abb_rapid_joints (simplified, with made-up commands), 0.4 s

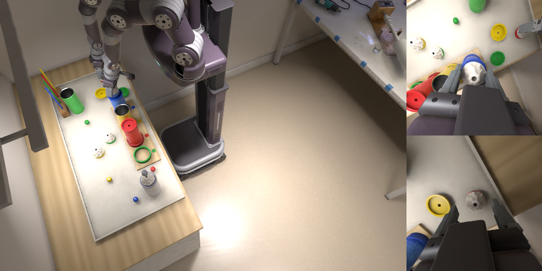R joints 24 47 72 52 -27 -1 27, 386 -334 880, 16 -6 -98, -40 -92 -1, 79. L joints -38 21 66 75 44 0 -44, 374 -60 1020, 23 -18 -95, -62 -79 0, 57. Torso joints 939. Base. Camera 362 883 2101, -22 -42 -88, -89 46 0
T_ROB_R: MoveAbsJ [24.2,47.5,71.5,51.8,-26.9,-0.9,26.6], v10, fine, tool0;
T_ROB_R: g_MoveTo 79.4;
T_ROB_L: MoveAbsJ [-38.4,21.4,66.4,74.8,44.3,-0.1,-43.8], v10, fine, tool0;
T_ROB_L: g_MoveTo 57.0;
Set_torso [939.1];
Set_base [0.0,0.0,0.0];

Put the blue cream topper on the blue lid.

T_ROB_R: MoveAbsJ [25.0,54.5,67.7,48.8,-27.3,-1.3,26.1], v80, fine, tool0;
T_ROB_L: MoveAbsJ [-38.4,21.7,71.1,69.7,44.0,0.0,-43.6], v60, fine, tool0;
T_ROB_L: g_MoveTo 52.1;
